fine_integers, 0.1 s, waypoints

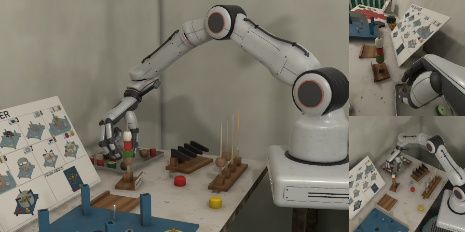R 646 -221 63, -22 26 -94, 77 64 0, 29, tips 22 41 177, 34 91 178, 9 92 178, -14 57 94, -31 55 85. Base. Camera 278 1291 522, 13 -97 -21, -99 -13 0
64625,-22150,6293,-11910,-25527,-2058,2916,2160,4096,17693,3405,9130,17806,868,9155,17800,-1413,5749,9396,-3054,5534,8455,0,0,0

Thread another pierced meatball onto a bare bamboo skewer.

64572,-22282,5388,-12055,-25457,-2093,2909,2159,4105,17693,3373,9173,17874,925,9182,17833,-1420,5735,9397,-2962,5576,8409,76,29,2
